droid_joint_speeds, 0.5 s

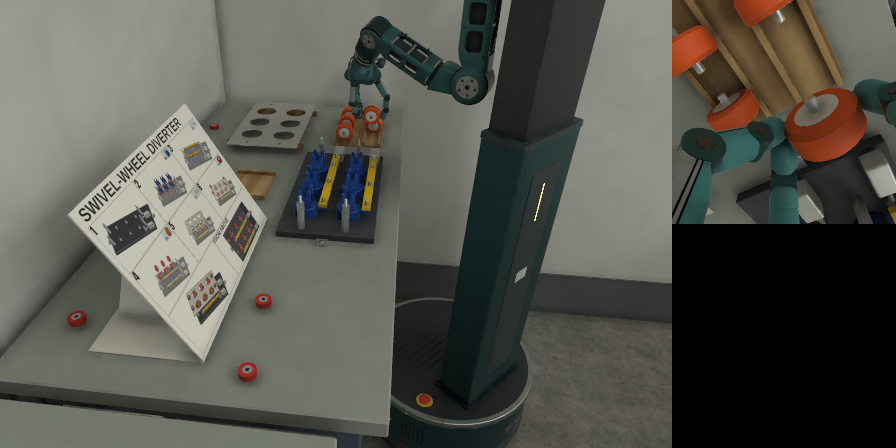R joints -22 -9 125 -25 -84 -145, 361 65 95, 0 -1 -100, -95 30 -1, 33, tips 0 -7 152, 51 29 154, -8 5 152. Torso joints 811. Base. Camera -655 1026 632, 64 -54 -55, -65 -76 1

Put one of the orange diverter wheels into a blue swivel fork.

[-0.87, 0.20, -0.02, -0.40, -0.60, 0.54, 0.88, 0.000, 0.000, 0.000, 0.000, 0.000, 0.000, 0.000, 0.000, 0.000, 0.000, 0.000, 0.000, 0.000]
